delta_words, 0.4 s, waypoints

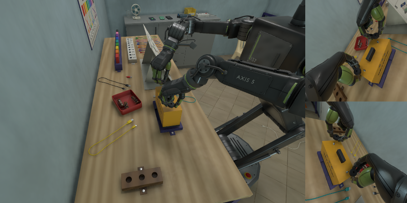R 44 407 604, 2 100 -1, -71 0 -70, 20, tips 15 28 124, 24 63 126, 6 62 125, -10 42 60, -21 41 54. L 75 408 442, 0 100 0, 91 0 -41, 19, tips 15 -30 124, 24 -63 125, 6 -65 125, -10 -43 56, -22 -42 51. Base. Camera 566, 0 67 74, 100 0 0

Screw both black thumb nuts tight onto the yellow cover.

R right 0 close 15t501505499i499495498m500500500r500500500l500500500 L right 0 close 15t501485495i499507498m500507497r500500500l500500500 B500500500
